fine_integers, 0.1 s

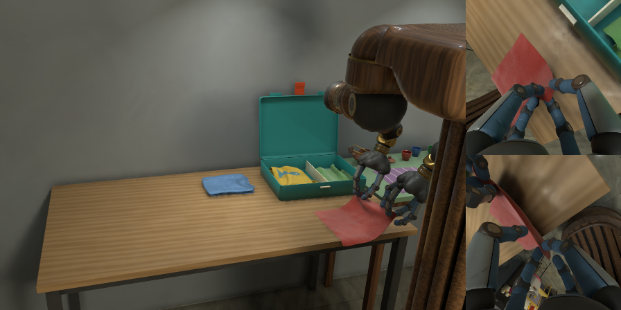R 433 -138 89, 20 43 -88, -98 4 -20, 78, tips 0 -55 179, 9 -1 178, 0 43 179, -10 -1 178. L 627 -129 78, -10 42 -90, 99 3 -10, 39, tips 0 30 179, 10 0 178, 1 -29 180, -9 -1 178. Base. Camera -783 853 872, 89 -28 -37, -29 -96 3
43315,-13758,8877,-18918,18903,2304,7799,0,-5501,17904,938,-89,17760,-4,4258,17884,-994,-71,17793,62740,-12883,7836,-19338,-19397,-3260,3915,0,3007,17868,986,-30,17791,65,-2868,17958,-930,-57,17764,0,0,0

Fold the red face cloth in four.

43262,-13666,8913,-18900,18948,2225,7797,0,-5502,17900,278,-12,17438,-4,4250,17889,-318,11,17436,62778,-12846,7831,-19340,-19396,-3267,3799,0,3009,17871,258,-2,17407,19,-2744,17915,-488,-8,17584,-8,0,-3
